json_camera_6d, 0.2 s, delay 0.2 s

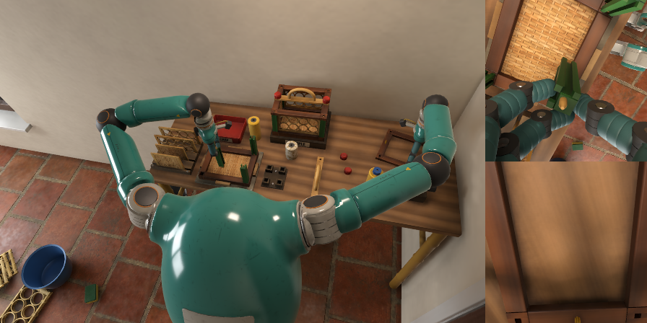R 649 -44 1247, 13 58 81, 52 -73 44, 126, tips 0 -101 126, 12 102 129, -12 102 129. L -99 -41 1185, 15 55 82, 11 81 -57, 3, tips 0 13 144, 12 -15 147, -12 0 144. Base. Camera 1106, -13 -57 -81
{"right": {"position": [0.649, -0.044, 1.247], "rotation": [-0.846, -0.360, 0.392, 0.517, -0.734, 0.442], "gripper": 0.126, "thumb": [0.000, -0.101, 0.126], "index": [0.012, 0.102, 0.129], "middle": [-0.012, 0.102, 0.129]}, "left": {"position": [-0.099, -0.041, 1.185], "rotation": [0.982, -0.181, -0.060, 0.115, 0.813, -0.570], "gripper": 0.003, "thumb": [0.000, 0.013, 0.144], "index": [0.012, -0.015, 0.147], "middle": [-0.012, 0.000, 0.144]}, "base": [0.000, 0.000, 0.000]}

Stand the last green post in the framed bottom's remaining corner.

{"right": {"position": [0.649, -0.044, 1.246], "rotation": [-0.846, -0.360, 0.393, 0.517, -0.734, 0.441], "gripper": 0.126, "thumb": [0.000, -0.101, 0.126], "index": [0.012, 0.101, 0.128], "middle": [-0.012, 0.101, 0.128]}, "left": {"position": [-0.180, -0.027, 1.207], "rotation": [0.982, -0.179, -0.059, 0.116, 0.818, -0.563], "gripper": 0.000, "thumb": [0.000, -0.005, 0.135], "index": [0.012, 0.007, 0.137], "middle": [-0.012, 0.004, 0.142]}, "base": [0.000, 0.000, 0.000]}
